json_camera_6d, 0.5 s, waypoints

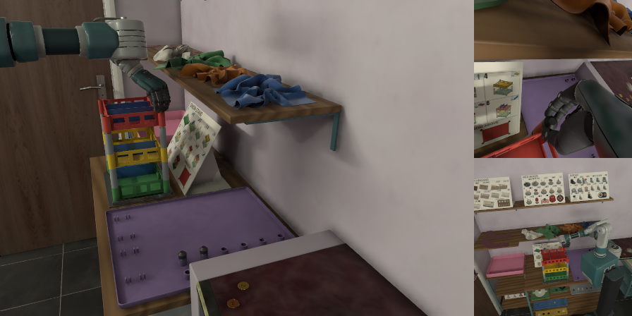R -268 -179 1287, 9 85 52, 92 13 -37, 15, tips 15 32 124, 22 62 126, 4 62 125, -12 55 122, -28 57 109. Base. Camera 679, 1 -92 -38
{"arm": {"position": [-0.268, -0.179, 1.287], "rotation": [0.383, -0.515, 0.767, 0.919, 0.128, -0.373], "gripper": 0.015, "thumb": [0.015, 0.032, 0.124], "index": [0.022, 0.062, 0.126], "middle": [0.004, 0.062, 0.125], "ring": [-0.012, 0.055, 0.122], "little": [-0.028, 0.057, 0.109]}, "base": [0.000, 0.000, 0.000]}

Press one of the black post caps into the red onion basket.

{"arm": {"position": [-0.269, -0.170, 1.290], "rotation": [0.383, -0.514, 0.767, 0.919, 0.129, -0.372], "gripper": 0.002, "thumb": [0.015, 0.031, 0.124], "index": [0.022, 0.064, 0.126], "middle": [0.004, 0.063, 0.125], "ring": [-0.012, 0.056, 0.122], "little": [-0.028, 0.058, 0.109]}, "base": [0.000, 0.000, 0.000]}
